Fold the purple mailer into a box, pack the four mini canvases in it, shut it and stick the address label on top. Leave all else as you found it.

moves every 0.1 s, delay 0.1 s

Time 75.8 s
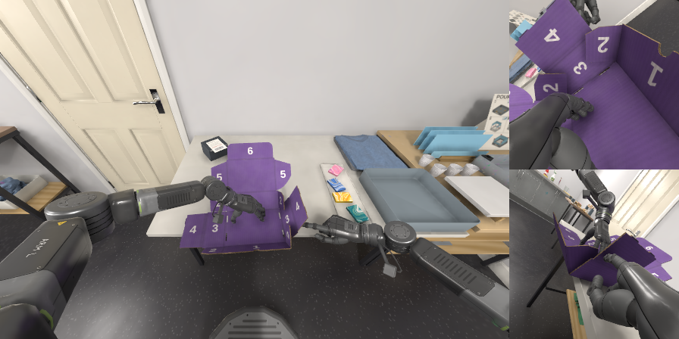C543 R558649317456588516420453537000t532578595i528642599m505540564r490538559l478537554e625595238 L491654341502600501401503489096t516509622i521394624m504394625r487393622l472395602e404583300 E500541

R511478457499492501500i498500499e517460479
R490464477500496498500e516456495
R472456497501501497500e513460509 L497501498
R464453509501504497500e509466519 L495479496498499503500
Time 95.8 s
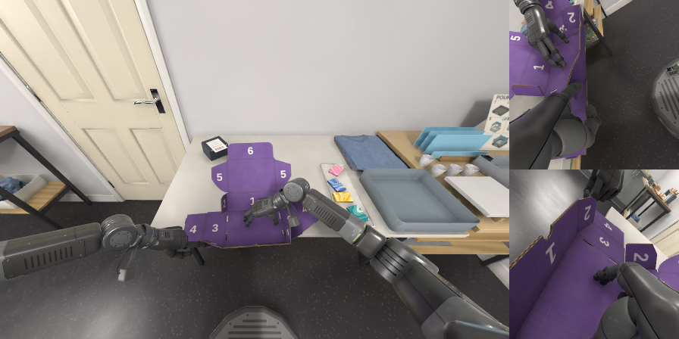C543 R505654337498600501400498503096t515492623i524606624m506606625r490540566l479539559e585610285 L435652308492600497407491463000t533421595i527355595m506460564r490462558l478462555e365566256 E500541

Rt500501500 L518479529496512511500i498499498
L526482529497514511500i498501501e524498550
L531487526498516511500i499502503
L535493522498519511500i500504505
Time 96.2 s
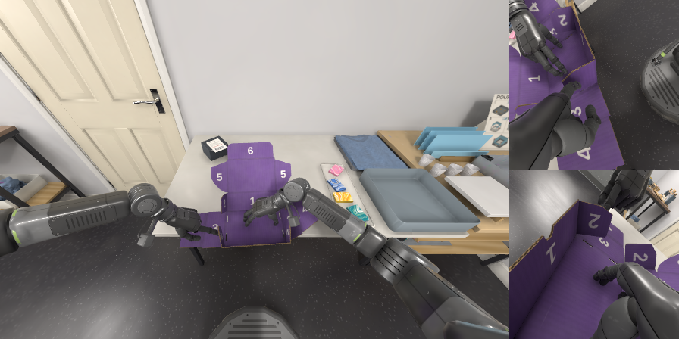C543 R505653337497600501400497503096t515492623i524606624m507606626r490540566l479539559e585610285 L443644319476597496405476482000t533421595i525356595m506460564r490462558l478462555e372566272 E500541

Rm499500500 L536499516499521511500i502504506
L532503509500521509500i503504506
L527505502501518508500i504501502
Rt500500501 L516504499501512505500i504497496
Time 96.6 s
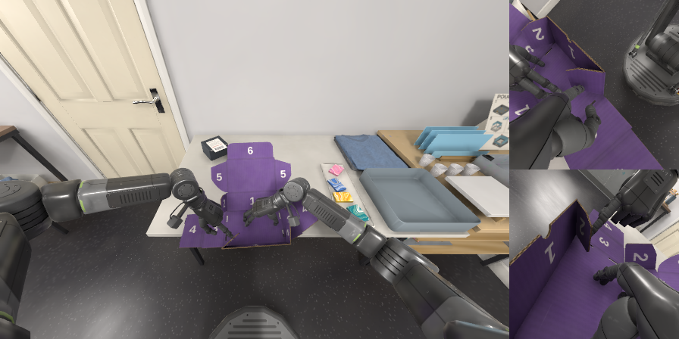C543 R505654337498600501400498502096t515492623i524606624m507607625r490540566l479539559e585610285 L456643325462592504408462511000t533421595i527361603m506460564r490462558l478462555e387566292 E500541

L506502498i502496494
Rt501500500 L489498498500492497500i499495494
L473495497499481492500i496496494
L460496491500477489500i495494492e458496457
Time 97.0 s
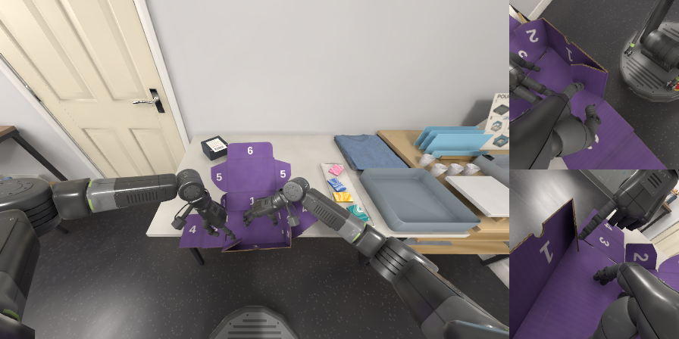C543 R505653337498600501400498502096t516492623i524606624m507607625r490540566l479539559e584610285 L455644325462592504408461509000t533421595i528357597m506460564r490462558l478462555e389567294 E500541

Rm498499501 L456500483501477488500i496496494e455493447
L460506480503479485500i500500501
L470512482505483482500i502503505
L480515486507487479500
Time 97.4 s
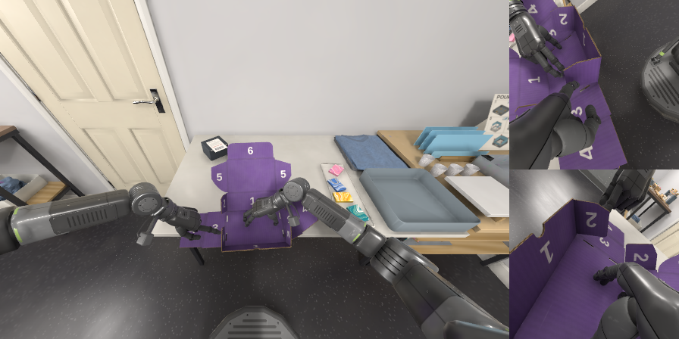C543 R505654337498600501400498502096t515492623i524606624m506606625r490540566l479539559e585610285 L440645318482598497404481478000t533421595i524353593m506460564r490462558l478462555e372565273 E500541

L486517489508489478500i502502503
L490516491508491481500
L491515493507492484500
L492513494506493486500
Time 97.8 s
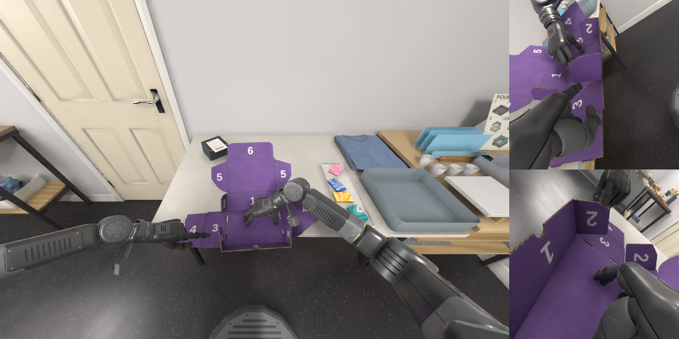C543 R505654337498600501400498502096t515492623i524606624m506606625r490540566l479539559e585610285 L435652314511599507408513463000t533421595i527356597m506460564r490462558l478462555e365567254 E500541

L494510495505494489500i500500499
Rm499500501 L497507497503495492500
L498506498502496493500i500500499
L498506497503497493500
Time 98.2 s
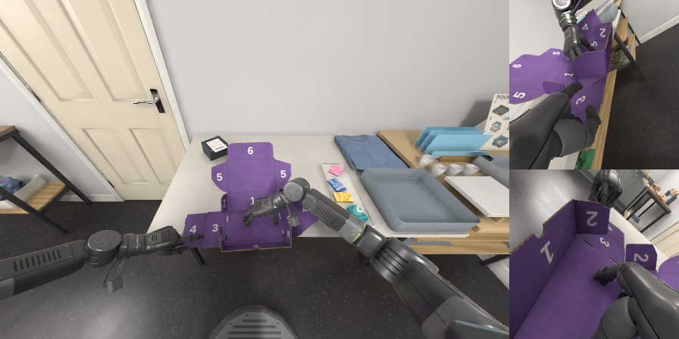C543 R505654337498600501400498502096t515492623i524606624m506606625r490540566l479539559e585610285 L432656312525596515415529456000t533421595i527356596m506460564r490462558l478462555e364570248 E500541

L499506497503497493500i500500501e501512488
L499505497503497493500e502516484
L500506496502496493500e503520479
Rm500500501 L500506494501494493500i500501500e504522475
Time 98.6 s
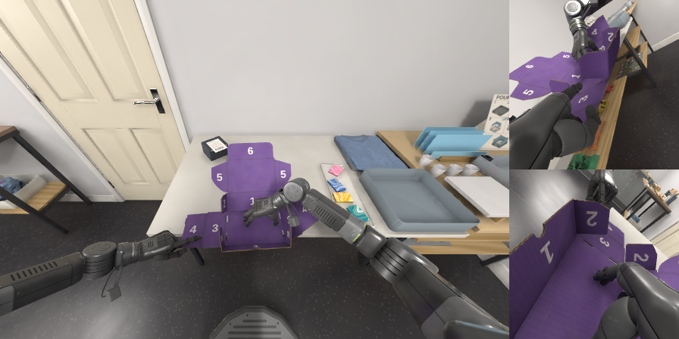C543 R505654337498600501400498502096t515492623i524606624m506606625r490540566l479539559e585610285 L432659311534592520421539454000t533421595i527356597m506460564r490462558l478462555e364575242 E500541

L500507493501493493500i500499498e505521473
L499507493501492493500i500500499e507522472
L499507493501492492500e509522472
Rt501500500 L502508489500489490500e514526465
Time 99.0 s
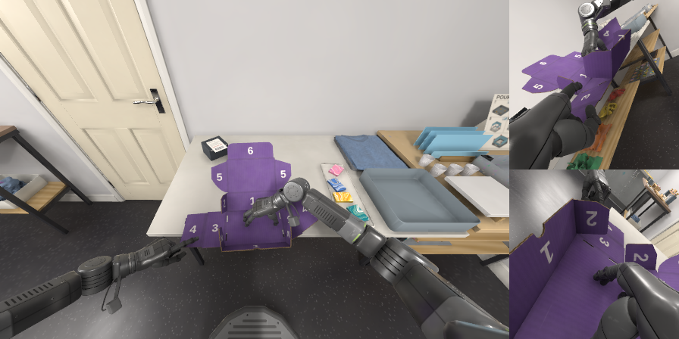C543 R505654337498600501400498502096t516492623i524606624m506606625r490540566l479539559e585610285 L432662308541588525431548447000t533421595i527356596m506460564r490462558l478462555e366584232 E500541

L505510483499484487500e522531453
L506513479497480485500e531534445
L506513478497479485500e540534443
L506520481497481486500e548536449
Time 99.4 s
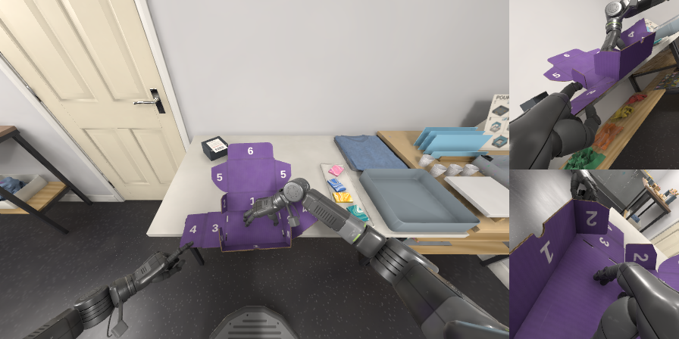C543 R505654337498600501400498502096t516492623i524606624m506606625r490540566l479539559e585610285 L433666301551579535456558431000t533421595i527357596m506460564r490462558l478462555e375597213 E500541

L506530485497483487500e554538462
L507532497498488491500e547535482
L507525512499495496500e533529503
L507515522e520523513
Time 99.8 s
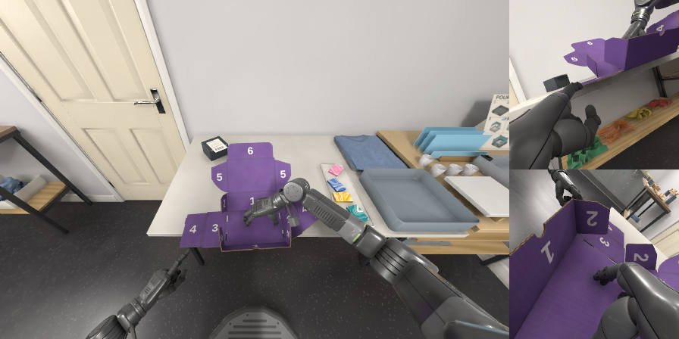C543 R505654337498600501400498503096t516492623i524606624m506607625r490540566l479539559e585610286 L436677297554572544482561423000t533421595i527357596m506460564r490462558l478462555e396612197 E500541

L508505524e512516514
Rm500499501 L506489518e503505506
L504471510500501501500e494493495
L501459506499507504500e476482498
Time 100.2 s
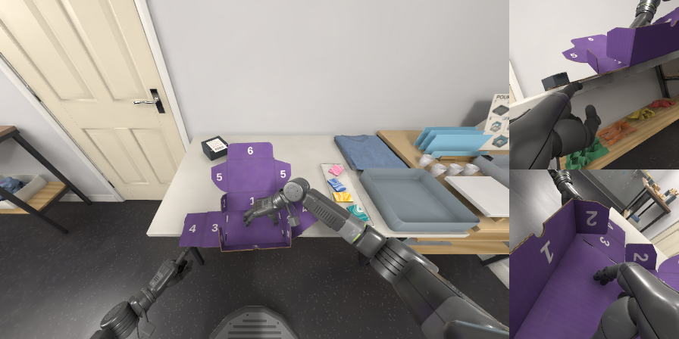C543 R505654337498600501400498502096t516491623i524606624m506607625r490540566l479539559e585610285 L438677305555572543482561423000t533421595i527357597m506460564r490462558l478462555e402619202 E500541

L500456509499514508500i500500501e455471515
L501459514500518512500i500501501e444463532
L505465517501519515500i501500501
Rt499498501 L508470519503518516500i501498498
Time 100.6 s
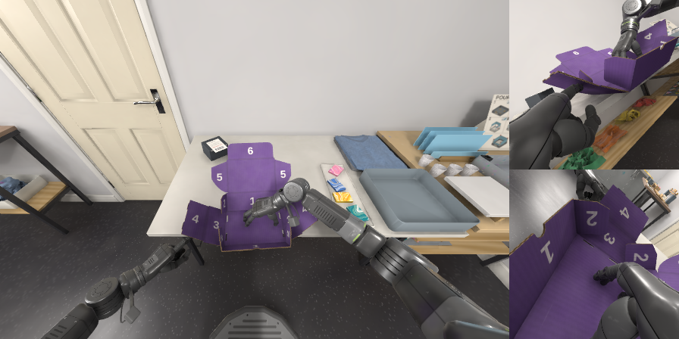C543 R505654337498600501400498503096t516491623i524606624m506607625r490540566l479539559e585610285 L439660309552579532458556429000t533421595i526359599m506460564r490462558l478462555e385608208 E500541

Rt499497500 L510474519505518517500i503495494
Rt499498500 L514477520505517516500i502495493
L518480518502516514500i502496494e486478548
L523484517498516512500i501496494e497493544
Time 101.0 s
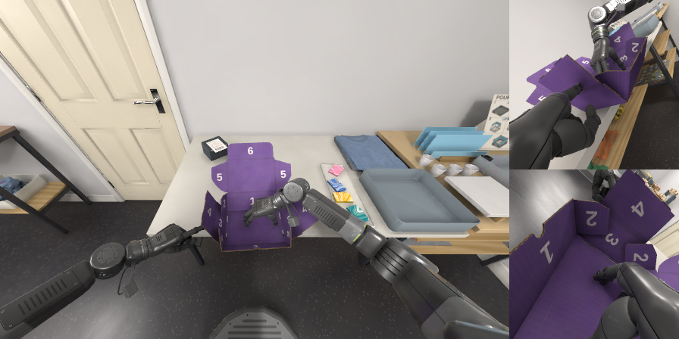C543 R505654337498600501400498503096t516490623i524606624m506606625r490540566l479539559e585610285 L443650316539589525429546446000t533421595i528356597m506460564r490462558l478462555e370593228 E500541

Rt499500500 L527487516496515511500i500495494e506506541
L515494510497507505500i499495494
Rt499500499 L493503496500495496500i498496494
Rt499501500 L476510484503487490500i498496494
